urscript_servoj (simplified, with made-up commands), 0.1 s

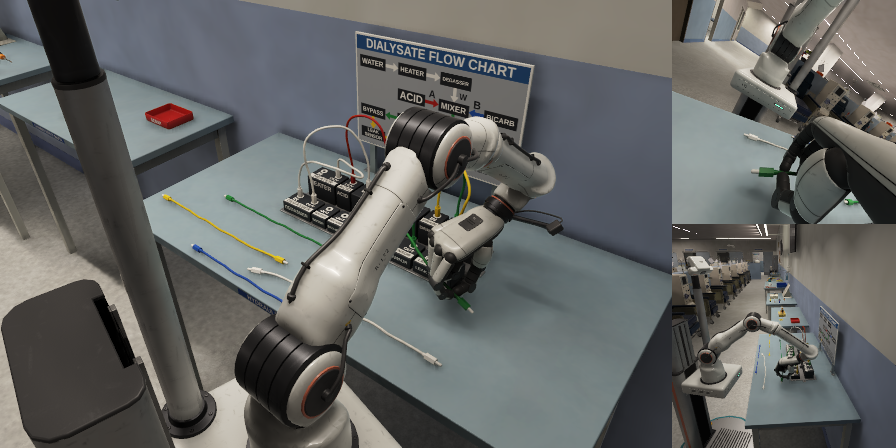R joints -12 48 78 -32 130 152, 497 135 54, -25 -1 -97, -95 17 25, 0, tips 25 55 155, 27 75 157, 9 61 94, -14 58 84, -30 58 76. Torso joints 524. Base. Camera -137 -444 836, 44 69 -57, 83 -56 -5
servoj([-0.2105, 0.8382, 1.3570, -0.5569, 2.2694, 2.6588])
rq_move(255)
set_thumb([0.025, 0.055, 0.155])
set_index([0.027, 0.075, 0.157])
set_middle([0.009, 0.061, 0.094])
set_ring([-0.014, 0.058, 0.084])
set_little([-0.030, 0.058, 0.076])
set_torso([0.524])
set_base([0.000, 0.000, 0.0000])

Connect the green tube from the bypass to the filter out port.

servoj([-0.2110, 0.8397, 1.3556, -0.5585, 2.2712, 2.6587])
set_thumb([0.027, 0.074, 0.145])
set_index([0.030, 0.057, 0.146])
set_middle([0.009, 0.062, 0.090])
set_ring([-0.014, 0.058, 0.081])
set_little([-0.030, 0.059, 0.073])
set_base([0.000, 0.000, -0.0001])
